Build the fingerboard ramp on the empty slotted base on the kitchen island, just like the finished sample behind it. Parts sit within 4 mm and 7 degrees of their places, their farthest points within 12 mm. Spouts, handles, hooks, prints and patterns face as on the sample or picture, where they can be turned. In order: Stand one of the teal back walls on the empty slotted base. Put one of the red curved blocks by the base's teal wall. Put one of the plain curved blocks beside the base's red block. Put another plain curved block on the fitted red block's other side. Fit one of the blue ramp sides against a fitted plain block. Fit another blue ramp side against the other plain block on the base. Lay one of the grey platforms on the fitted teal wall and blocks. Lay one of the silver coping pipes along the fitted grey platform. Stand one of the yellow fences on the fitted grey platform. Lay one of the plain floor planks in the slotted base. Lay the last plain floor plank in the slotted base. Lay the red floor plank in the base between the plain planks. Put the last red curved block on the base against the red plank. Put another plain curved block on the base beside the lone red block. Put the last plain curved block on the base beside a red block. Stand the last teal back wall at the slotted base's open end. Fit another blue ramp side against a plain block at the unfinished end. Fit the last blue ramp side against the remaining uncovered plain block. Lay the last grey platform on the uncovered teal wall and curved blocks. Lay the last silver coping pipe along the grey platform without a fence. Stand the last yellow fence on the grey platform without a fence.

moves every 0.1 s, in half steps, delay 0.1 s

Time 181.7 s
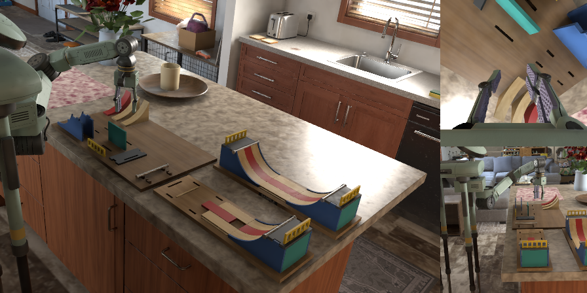C527 R426676662500600499401500515050e343648672

R468498608500542500500e472496493
R469498610502540499500e477488489
R468498608503540500500e486496495
R468498605503540500500e497508502
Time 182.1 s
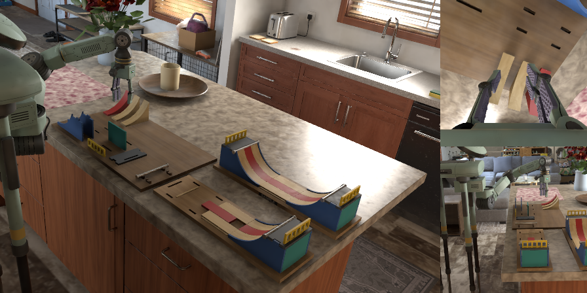C527 R419676685500600499410501543050e336647670

R470500601502538499500
R474500593502534499500
R479500570503526500500
R489500543503518500500
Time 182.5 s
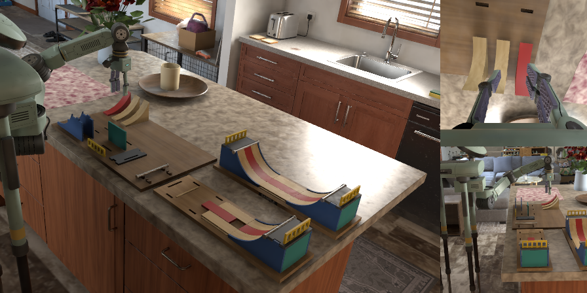C527 R412675706501600499424501565050e337650671

R497500520
R500500507
hold
hold
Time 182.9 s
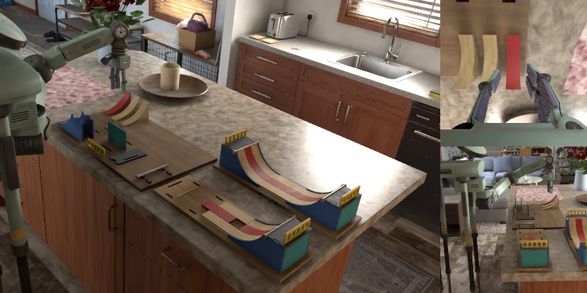C527 R411675712500600500430500571050e338650672

hold
hold
R502500499
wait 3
R500510500
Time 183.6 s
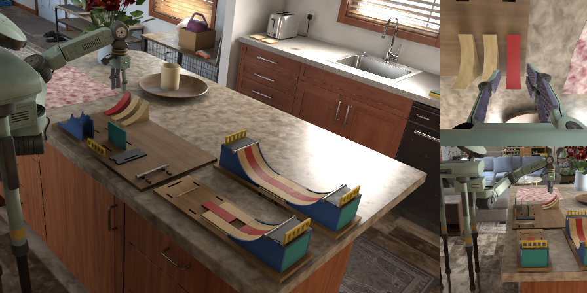C527 R411675712500600500430500571050e338650672

R500526500
R500548500
R499564498e480518503
R499574498e476510498
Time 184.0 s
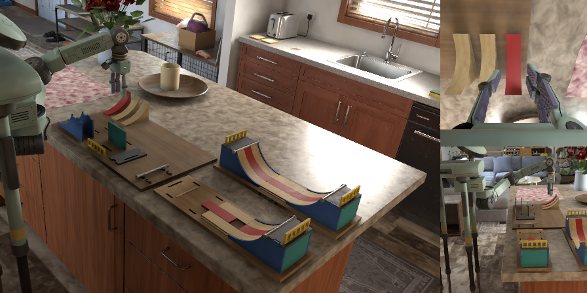C527 R411682711500600500430500571050e337653673

R499570498e480512500
R500554500
R500536500500502500500
R500518500
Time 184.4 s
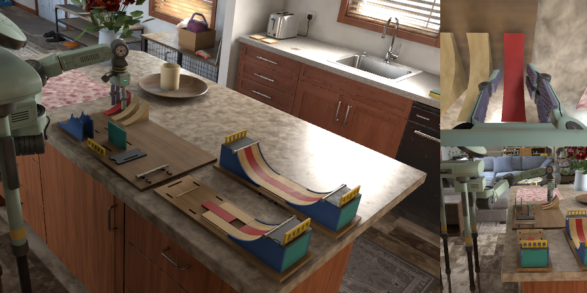C527 R411695711500600500430500571050e332656673

R500506500500500500500
hold
R500498500500500500460
R500498500500500500460
R500500500500500500460
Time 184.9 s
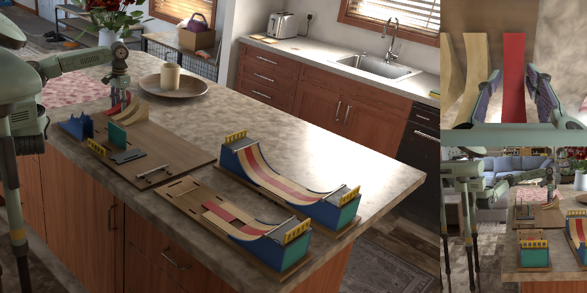C527 R411697711500600500430500572050e332657673

R500500500500500500460
R500500500500500500461
hold
hold
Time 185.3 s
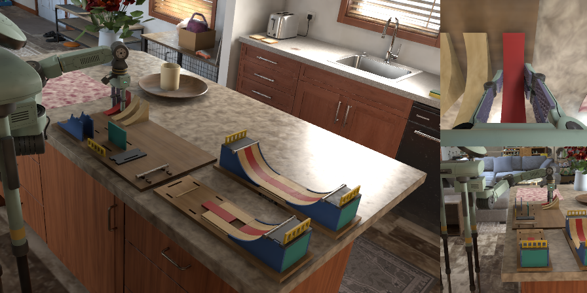C527 R411697711500600500430500572036e332657673

hold
hold
hold
R500486500
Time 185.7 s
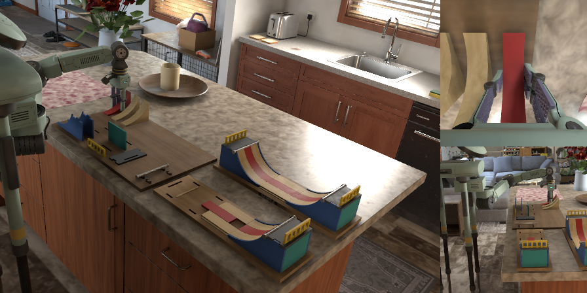C527 R411697711500600500430500571036e332657673

R500468500
R500438500
R500416500
R500402500
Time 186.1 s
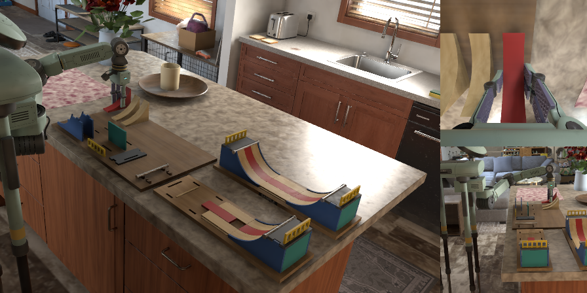C527 R411690711500600500430500571036e333654672

R502406496
R508430487500496500500
R516456471500492500500
R529486449501484502500
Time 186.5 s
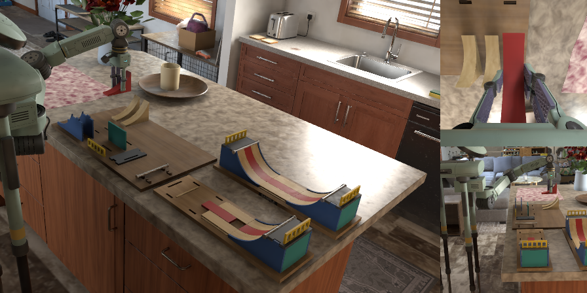C527 R412672710500600500429500571036e338645670

R541504428500478500500
R548512413500476500500
R552514405499472498500
R553514404499472498500e513480491
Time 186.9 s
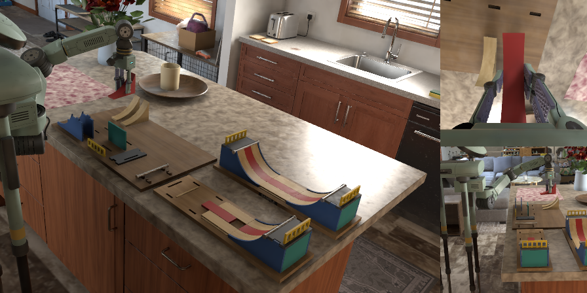C527 R419671697500600501420499560036e340643669

R553516404499472498500
R553516404500472500500
R555514403502472499500e539500506
R557514401502472499500e548502507
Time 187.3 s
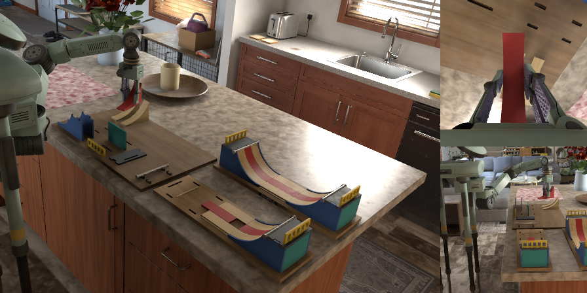C527 R430674677500600501410499543036e344638667

R557514401499470498500e554508510
R553514404499470498500e561506505
R552514402499472498500e569512506
R552514405500472500500e573510501
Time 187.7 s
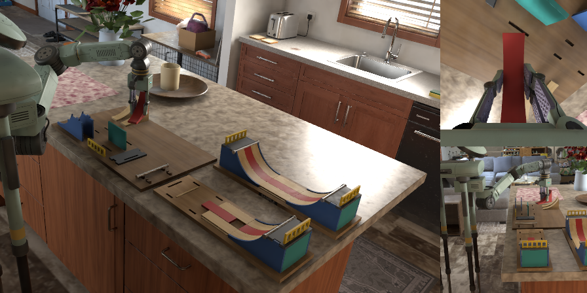C527 R441677656500600502403500523036e355639668

R553514404500472500500e577500493
R555514403502472499500e582506490
R553512404500472497500e581502483
R553514404499470498500e586506479
